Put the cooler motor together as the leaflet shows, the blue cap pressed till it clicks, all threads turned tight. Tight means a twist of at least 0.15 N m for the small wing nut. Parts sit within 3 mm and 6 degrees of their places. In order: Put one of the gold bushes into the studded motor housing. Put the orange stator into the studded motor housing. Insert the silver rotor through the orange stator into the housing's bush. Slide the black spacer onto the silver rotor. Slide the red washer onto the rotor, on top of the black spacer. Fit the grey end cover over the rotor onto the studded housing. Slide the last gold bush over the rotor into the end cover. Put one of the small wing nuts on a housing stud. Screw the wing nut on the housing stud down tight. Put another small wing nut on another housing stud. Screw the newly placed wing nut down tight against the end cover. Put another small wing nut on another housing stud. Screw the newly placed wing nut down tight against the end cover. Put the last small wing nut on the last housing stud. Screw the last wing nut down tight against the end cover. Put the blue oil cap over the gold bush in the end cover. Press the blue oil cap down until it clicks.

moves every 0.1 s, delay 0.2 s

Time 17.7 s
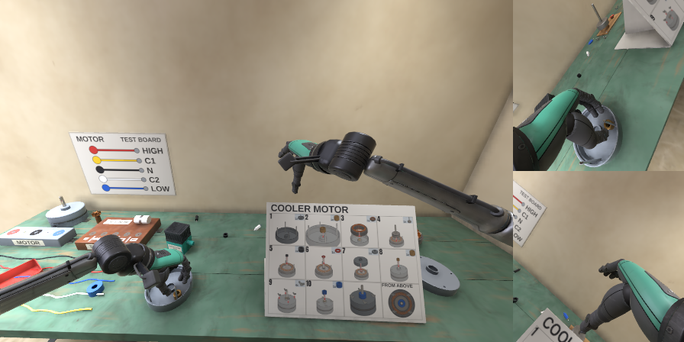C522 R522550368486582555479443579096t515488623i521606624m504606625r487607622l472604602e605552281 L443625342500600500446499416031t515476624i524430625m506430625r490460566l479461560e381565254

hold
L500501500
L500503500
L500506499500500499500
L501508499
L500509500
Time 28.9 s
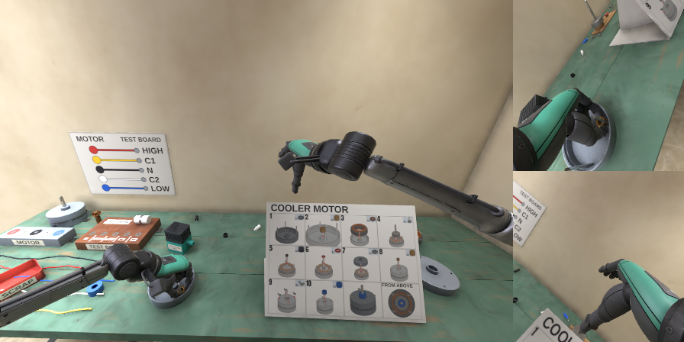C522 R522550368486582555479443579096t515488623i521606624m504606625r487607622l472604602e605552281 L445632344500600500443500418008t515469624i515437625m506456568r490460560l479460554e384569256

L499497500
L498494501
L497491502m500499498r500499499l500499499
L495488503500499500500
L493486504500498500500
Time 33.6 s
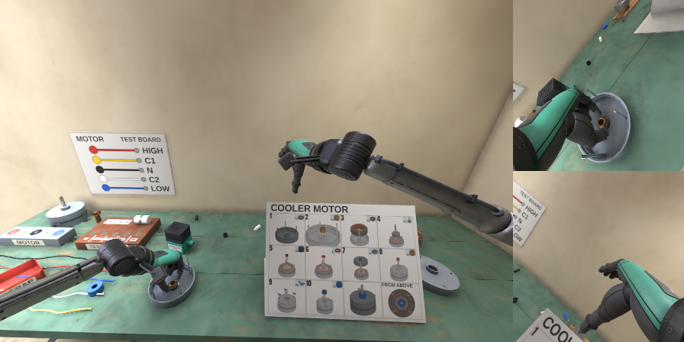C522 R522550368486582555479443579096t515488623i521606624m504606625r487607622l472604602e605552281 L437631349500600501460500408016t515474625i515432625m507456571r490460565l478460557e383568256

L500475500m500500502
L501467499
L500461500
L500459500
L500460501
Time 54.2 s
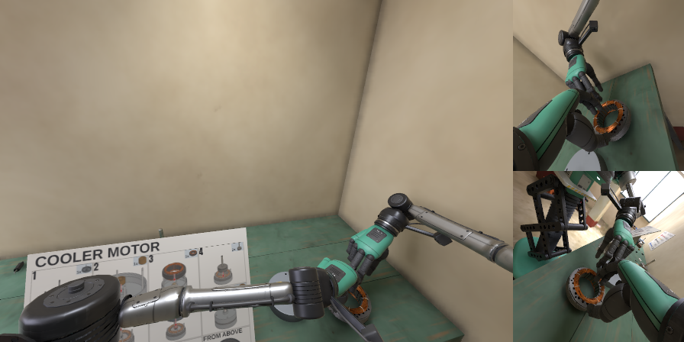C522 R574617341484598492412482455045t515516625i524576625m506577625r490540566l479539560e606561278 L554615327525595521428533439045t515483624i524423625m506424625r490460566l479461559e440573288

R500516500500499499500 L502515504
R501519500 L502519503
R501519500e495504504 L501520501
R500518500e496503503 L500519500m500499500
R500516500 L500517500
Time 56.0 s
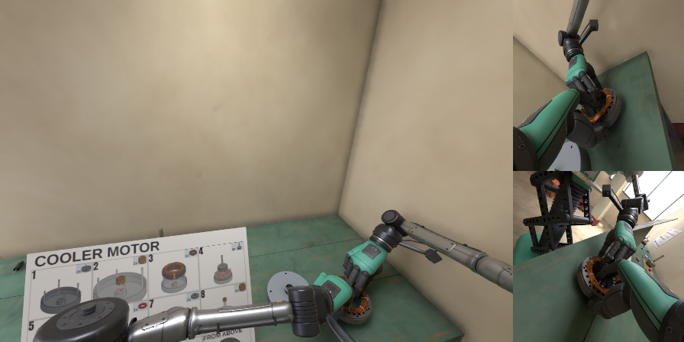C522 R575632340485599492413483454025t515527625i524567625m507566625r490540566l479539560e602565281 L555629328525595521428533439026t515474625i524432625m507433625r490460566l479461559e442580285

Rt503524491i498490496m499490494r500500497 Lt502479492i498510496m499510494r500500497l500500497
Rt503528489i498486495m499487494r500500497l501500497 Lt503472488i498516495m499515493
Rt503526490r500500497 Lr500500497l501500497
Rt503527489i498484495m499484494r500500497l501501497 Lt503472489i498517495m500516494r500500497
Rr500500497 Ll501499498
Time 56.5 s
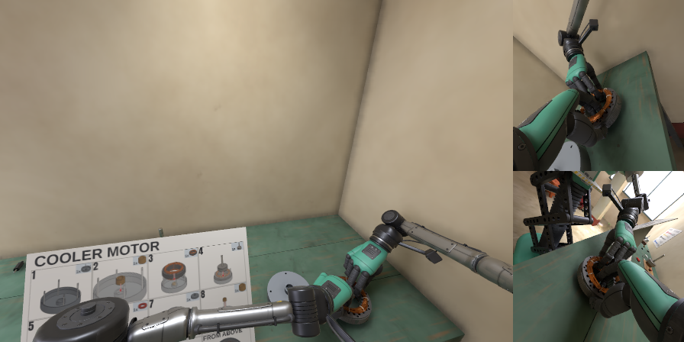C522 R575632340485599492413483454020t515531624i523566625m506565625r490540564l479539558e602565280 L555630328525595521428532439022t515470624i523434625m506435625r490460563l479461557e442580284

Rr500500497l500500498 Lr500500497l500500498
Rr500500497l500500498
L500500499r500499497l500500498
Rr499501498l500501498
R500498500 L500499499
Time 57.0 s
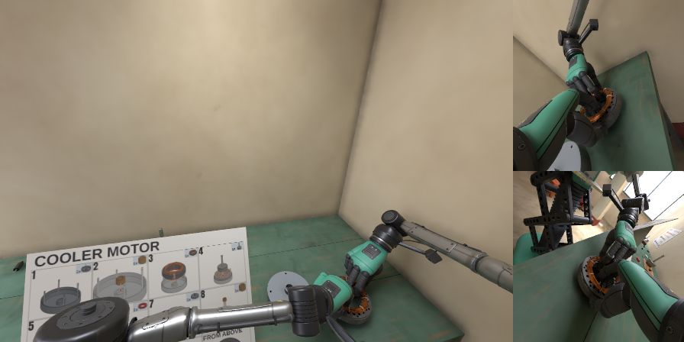C522 R575632340485599492413483454020t515530624i523566625m506564625r491540559l479540553e602565280 L555630328525595521428532438021t515471624i524434625m507436625r490460559l479460553e442580285

R500496500 L500497499r500499499l500499499
R500493500r500501499l500501499 L500494499
R500489500 L500490499e499492503
R500482499 L500483499r499499499l500499499
R500475499t502527489m500484492r500502499 L499476499
R499468499 L499471498
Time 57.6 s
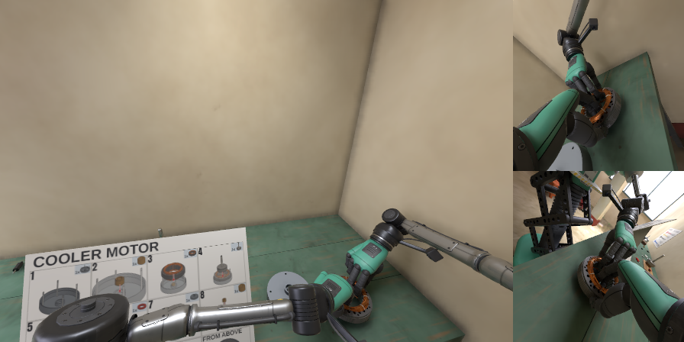C522 R575630340485599491413483454020t515530624i523566625m506565626r490541557l478542551e602565280 L554628328524595521428532438021t516471624i524435625m507436626r490458557l478459552e442579285

R500464499 L499464499
R500462499 L498461499
R500462499 L498462499e497481508
R500462499 L499463499e498480507
R500463499 L499464499e499481506
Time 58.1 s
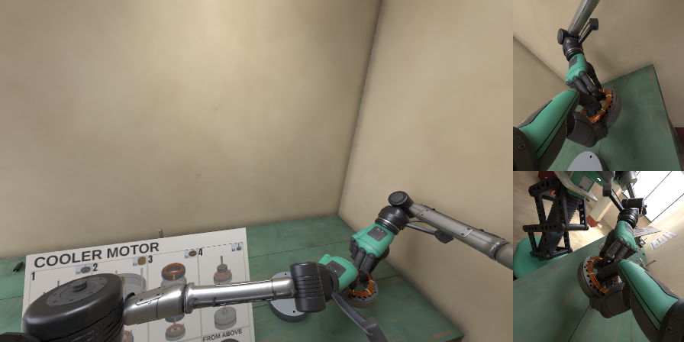C522 R575614340485599492413483454020t515530624i523566625m508564626r490543556l478542551e606560278 L554612328525595521428532438021t516471624i524435625m507436626r490458556l478458551e440573288

R498462499500501501500 L496463500500501500500e496481505
R494461499500502501500 L492463501500503500500e491480505
R488460499500505501500 L485460504501505500500e485478504
R483459499500507500500 L478460506501507500500e478477502
R479457499500509500500 L475459507500509499500e475477500
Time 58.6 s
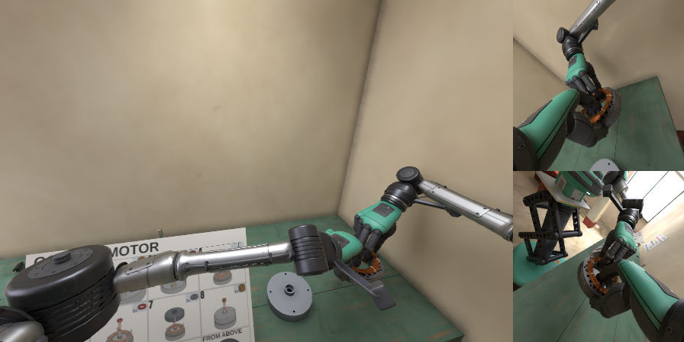C522 R573595341485599492411483457020t515530624i523566625m508564625r490543556l478542551e608554277 L553593329525595520426532441021t516471624i524435625m507436626r490458556l478458551e438562291

R477457499500510501500 L473458508500510499500e477478499
R477458499500510501500 L473458508500510500500e477480497
R477458499500510501500 L473459509500510500500i498514495r500499500e482483497
R477458499500510501500 L474459509500510500500e484486496
R477459499500509501500 L474459509500510500500e488489497
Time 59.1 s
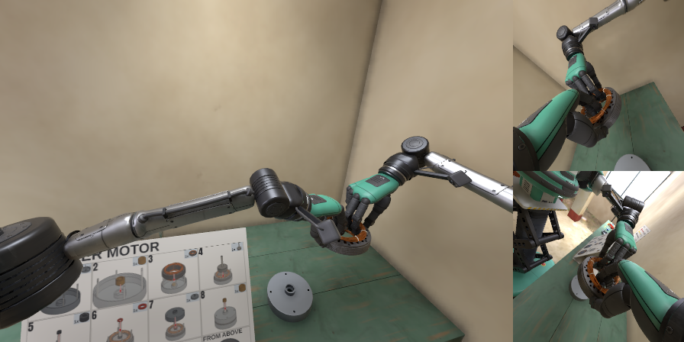C522 R562575341484599495405484473020t515530624i523566625m508564625r490543556l478542551e610548275 L540573333528595515417532454021t516471624i524435625m507436626r490458556l478458551e427551291

R477458499500509501500e498486502 L474458509501510499500e491490497
R477459499500510501500 L474460509500510499500e494492498
R477459498501510501500 L475459509500510500500e498490499
R478462498500509501500 L476462508500509500500e501490500
R482466499500507501500 L480467507500508500500e501491499
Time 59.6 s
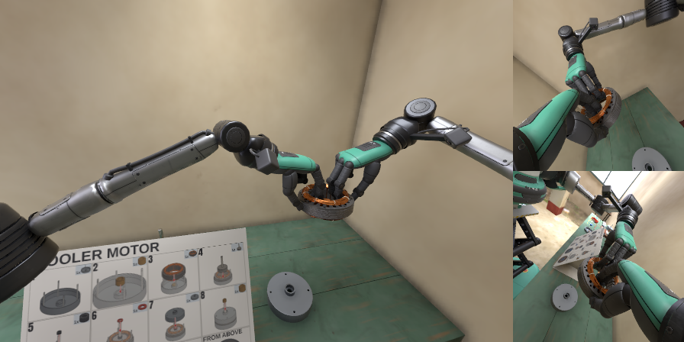C522 R550554342483599498402483492020t515530624i523566625m508564625r490543556l478542551e609542276 L526552338531595510410532471021t515471624i523435625m507436625r490457556l478458551e421545290

R487475499500505501500 L486476505500505500500
R493486498 L493487502500503500500
R498492498501501500500 L498493500
hold
L499497499
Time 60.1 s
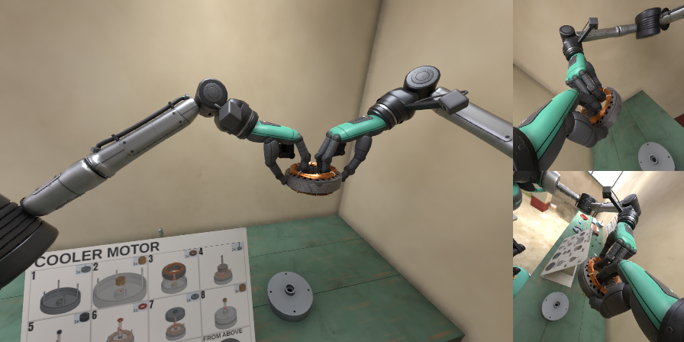C522 R543542342483599499401483502020t516530624i523566625m508564625r490543556l478542551e606537279 L519540341531595506407532481021t515472624i523436625m507436625r490457556l478458551e422540290

hold
R499497498
hold
R499497497 L499497498
R499497496t500527489
L499497498t502470488i499513496m498515492
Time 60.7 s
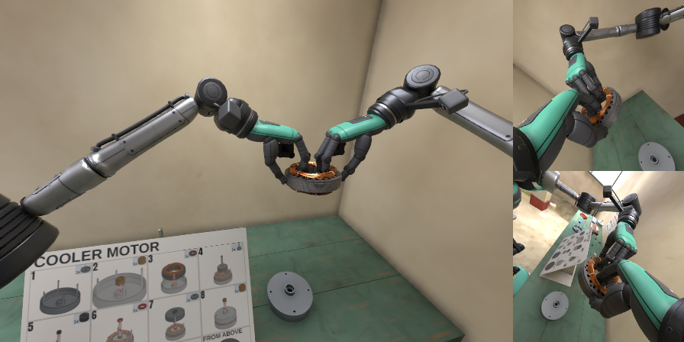C522 R543542342484599500401484502020t516530624i523566625m508564625r490543556l478542551e606537279 L519540341531595506407532480021t515472624i523436625m507436626r490457556l478458551e422540290

L499497498
hold
hold
B499503500
B498507501
B498512501
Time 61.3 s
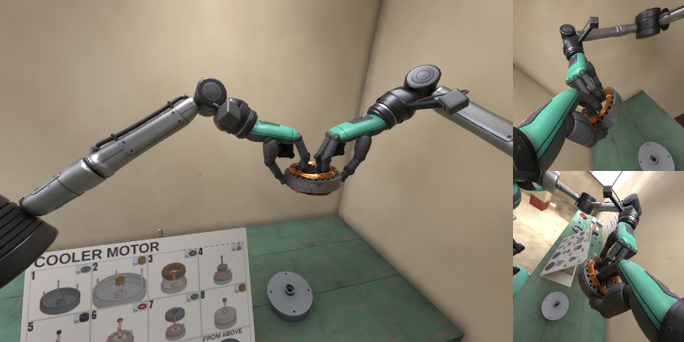C522 R542542342484599500401484502020t515530624i523566625m507563625r490543556l478542551e606537278 L519540341531595506407532480021t515472624i524436625m506436625r490457556l478458551e422540290

B497516502
B496522503
B494526503
B493531503
B492535504
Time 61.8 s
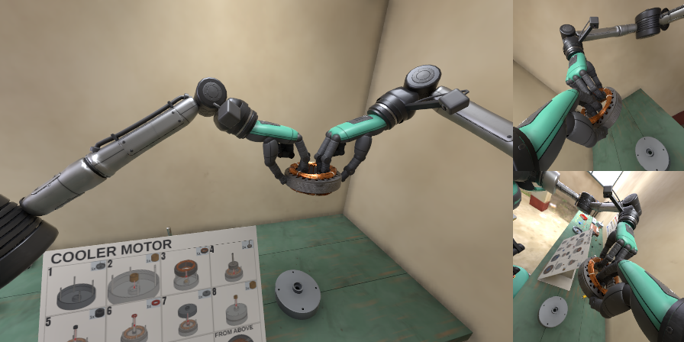C522 R542542342483599500401483502020t515530624i523566625m507563625r490543556l478542551e606537278 L519540341531595506407532480021t515472624i524436625m506436625r490457556l478458551e421540290

B492539505
B491542505
B491546505
B490550506
B489553506
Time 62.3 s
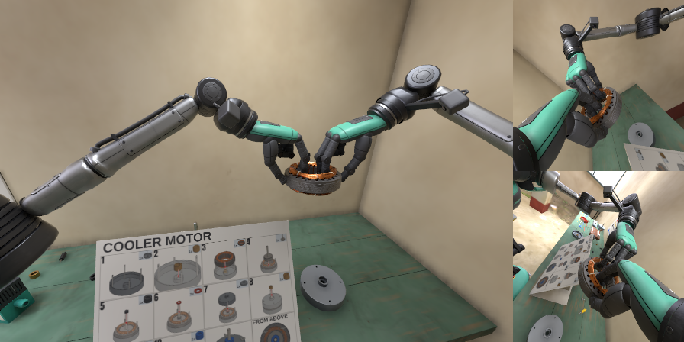C522 R542542342483599500401483502020t515530624i523566625m507563625r490543556l478542551e606537278 L519540341531595506407532480021t515472624i524436625m506436625r490457556l478458551e421540290

B488555506
B488557506
B487558507
Rt499527489i499485495 B487560507
B487561507
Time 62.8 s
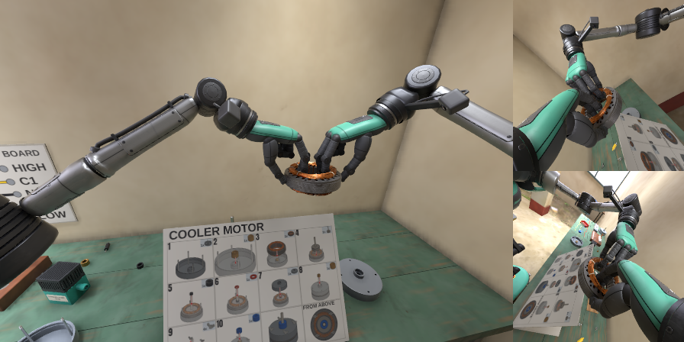C522 R542542342484599500401484502020t515530624i523566625m507563625r490543556l478542551e606537278 L519540341531595506407532480021t515472624i524436625m506436625r490457556l478458551e422540290

B487561507
B487561507
B487561507
B487561507
B487560507
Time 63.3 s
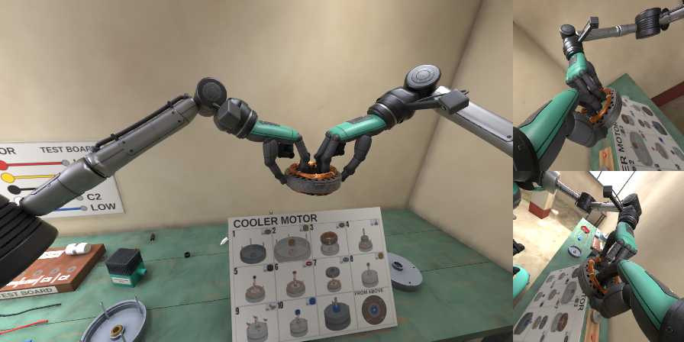C522 R542542342484599500401484502020t515530624i524566625m507563625r490543556l478542551e607537278 L519540341531595506407532480021t515472624i524436625m506436625r490457556l478458551e422540290

B488558507
B488555506
B488553506
B489551506
B490548506
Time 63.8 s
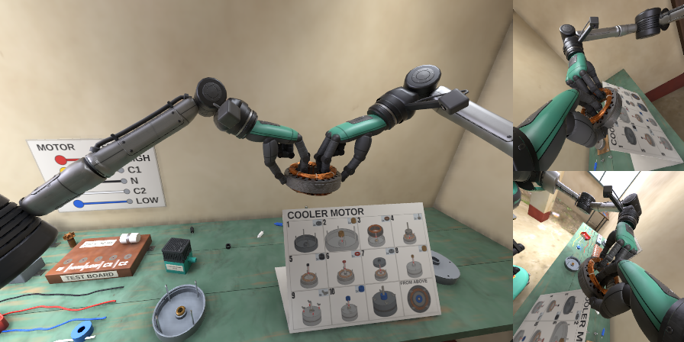C522 R542542342484599500401484502020t515530624i524566625m507563625r490543556l478542551e607537278 L519540341531595506407532480021t515472624i524436625m506436625r490457556l478458551e422540290

B491544505
B491540504
B492537504
B493533504
B495528503
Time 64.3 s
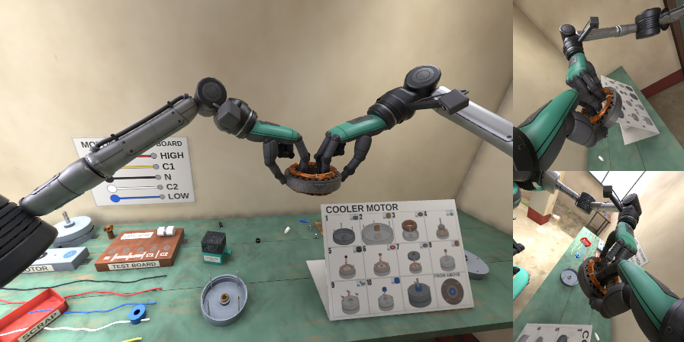C522 R542542342484599500401484502020t515530624i524566625m507563625r490543556l478542551e607537278 L519540341531595506407532480021t515472624i524436625m506436625r490457556l478458551e422540290

B495523503
B496518502
B497514502
B499509501
hold
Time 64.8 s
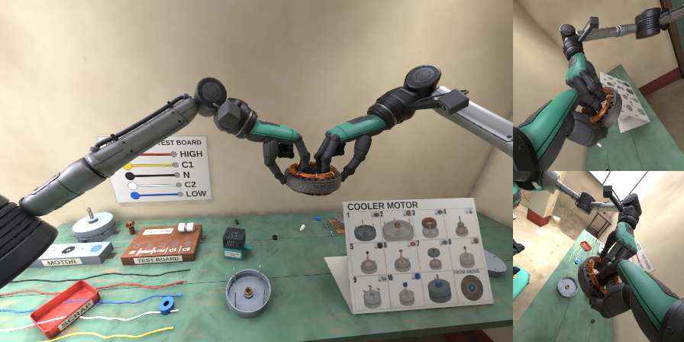C522 R542542342484599500401484502020t515530624i524566625m507563625r490543556l478542551e607537278 L519540341531595506407532480021t515472624i524436625m506436625r490457556l478458551e422540290

hold
hold
hold
hold
hold
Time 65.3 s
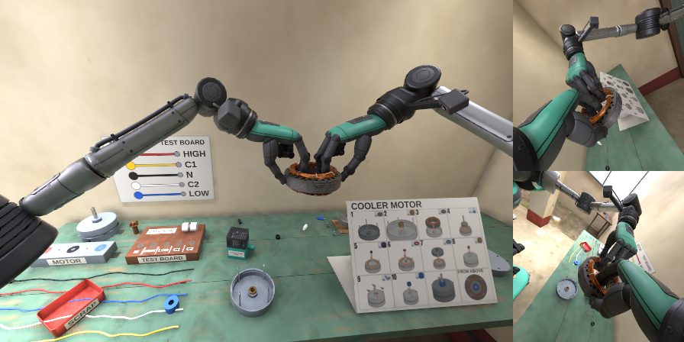C522 R542542342484599500401484502020t515530624i524566625m507563625r490543556l478542551e606537278 L519540341531595506407532480021t515472624i524436625m506436625r490457556l478458551e421540289

hold
hold
hold
R497502499500501500500 L497502499500501500500
R492508499t498527490 L492508500
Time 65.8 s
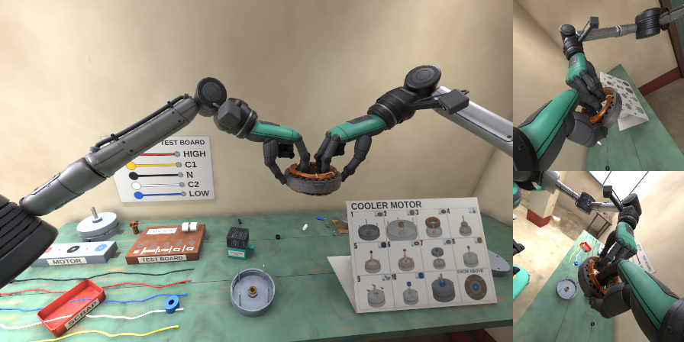C522 R542542342484599500401484502020t515530624i524566625m507563625r490543556l478542551e607537278 L519540341531595506407532480021t515472624i524436625m506436625r490457556l478458551e422540290

R486517500500501500500 L485518502500502500500
R480525501500503500500 L480526504501503499500
R477531502500504500500 L476532505501504499500
R476533502501503501500 L475533505500504500500
R476534502501503501500e500510501 L476534505500504500500e486519492
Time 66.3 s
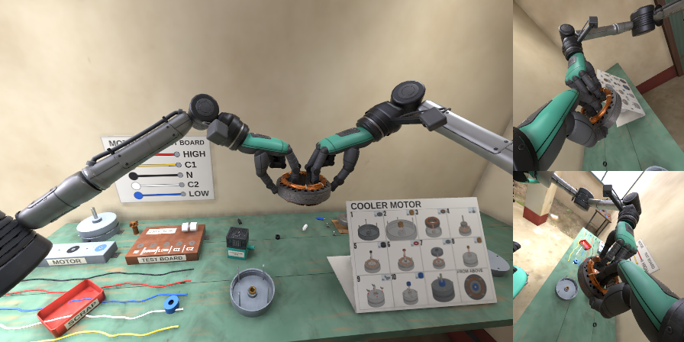C522 R537550343484599500401484506020t515529624i524565625m508563625r490543556l478542551e607540279 L513548342531595505407532483021t515472624i524435625m506436625r490457556l478458551e418546289

R477533502501504501500e498509502 L476534505500504500500e487518492
R476533502500504501500e497510503 L476534504500504500500e489518492
R476533502500503500500e495510505 L476533505500504500500e492517492
R476533502501503500500e494511506 L475534505500504500500e493516492
R476534502501504501500e493511506 L476534505500504500500e494515493
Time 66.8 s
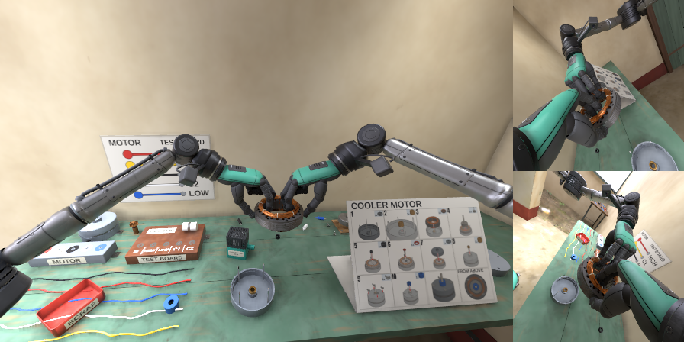C522 R524570345484599501402484513020t514529624i524565625m508563625r490543556l478542551e606545280 L500568346531595503406532490021t515472624i524435625m506437625r490457556l478458551e411557285

R478534502501504501500e493511506 L477534504500504500500e495515493
R480532502501503501500e492511506 L480532504501503500500e497514494
R486531501e494511504 L486531502501503500500e499512495
R492530500501501500500t501527489i499486495m498484492e496511502 L492530500e501512496
R497529499e498511500 L497528499e502512497
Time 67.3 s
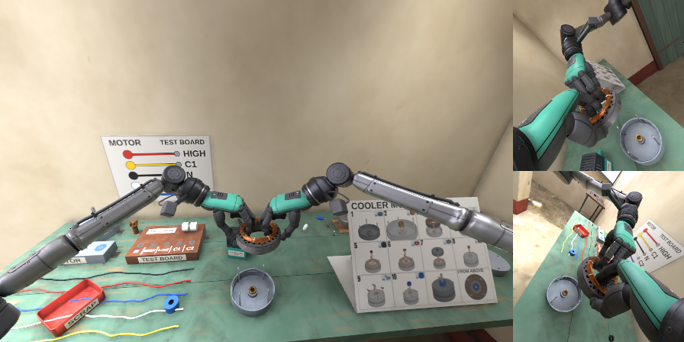C522 R512590346484599502403484519020t514529624i524565625m508564625r490543556l478542551e602551283 L488588349532595501405532496021t516471624i524435625m506437625r490457556l478458551e408566281

R500525499e499510499 L500525499e502510497
R501517499i498487496e500508499 L500517498e502507498
R500510499500500501500e500505499 L500509498e501504498
R500502499e500502499 L500502498e501502499
R500499498 L500499498e500501500
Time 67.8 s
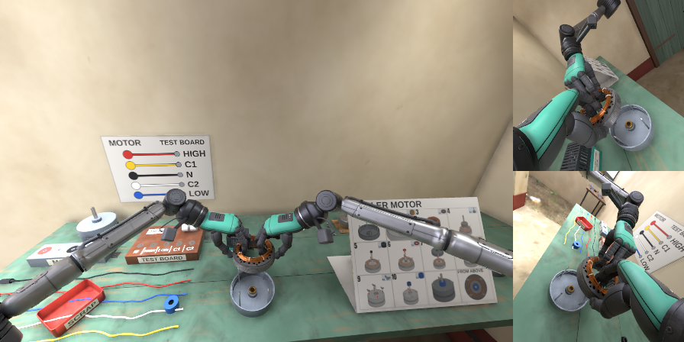C522 R510605347485599503403484520020t514529624i525565625m507564625r490543556l478542551e600557284 L486604350531595500405531497021t516472624i524435625m506437625r490457556l478458551e409572279

Le499499500
hold
Rt502528490
hold
R501496499 L501496498
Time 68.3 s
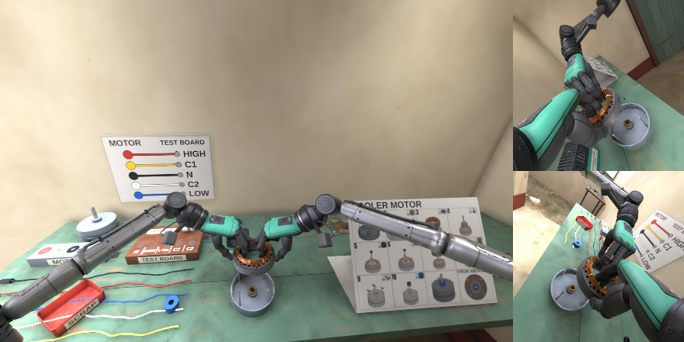C522 R510607347484599502403484520020t514529624i525565625m507563625r490543556l478542551e600558284 L486605350531595501405531497021t516472624i524435625m506437625r490457556l478458551e409572279

R502496499
hold
L500497499500501499500t500471488i498514495
hold
hold
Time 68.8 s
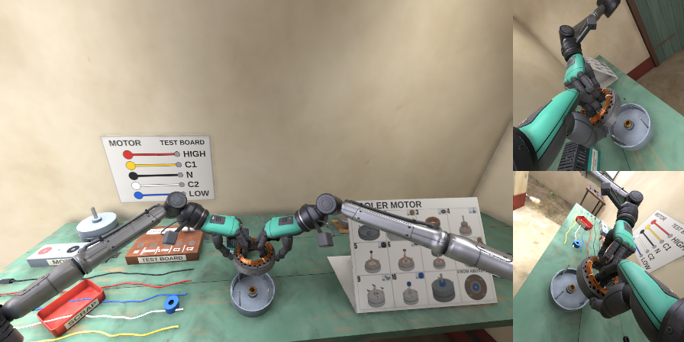C522 R510607347484599503403484520020t514529624i525565625m507563625r490543556l478542551e600558283 L487605350531595501405531497021t516472624i524435625m506437625r490457556l478458551e409572279

R499498495501500501500 L499498495501500500500
R499500491502500502500 L499499491502501500500
R498504486504501502500 L498502486503502501500
R497507482504502502500t503528489 L498505483504502501500
R497511483503502502500 L498509484504502501500
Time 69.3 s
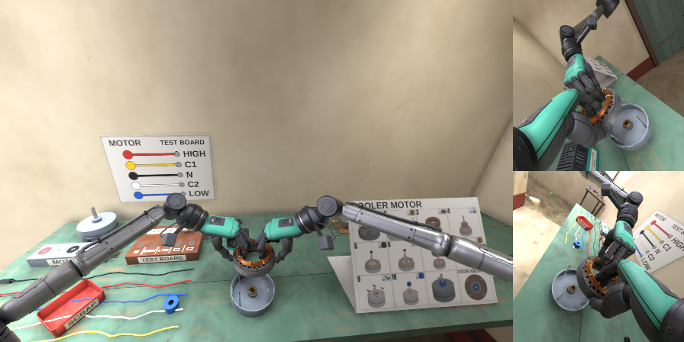C522 R510608345483599504404483520020t514529624i525565625m507563625r490543556l478542551e601558282 L486606348531595501405531498021t516472624i524435625m506437625r490457556l478458551e408573278

R498513488502501502500 L498511488
R499513494502500501500 L499511494501502500500
R500511498e500501500 L500510497
R500507500 L500507499
R500504499 L500505499
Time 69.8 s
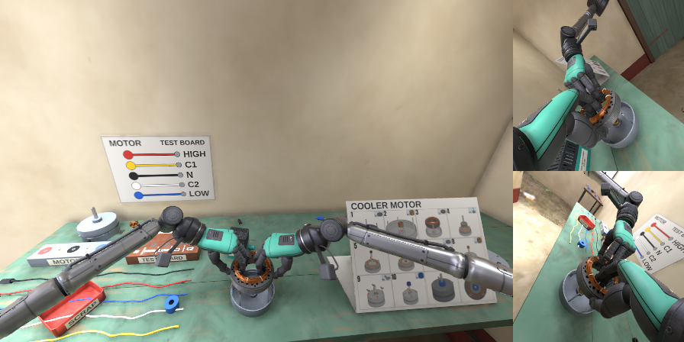C522 R509615339481598509405480522020t515529624i525564625m507563625r490543556l478542551e605561279 L485612343529596505404529502021t516472624i524435625m506437625r490457556l478458551e404576274

R500502499 L500501498
L500500498
R500500499
hold
Rt504528489
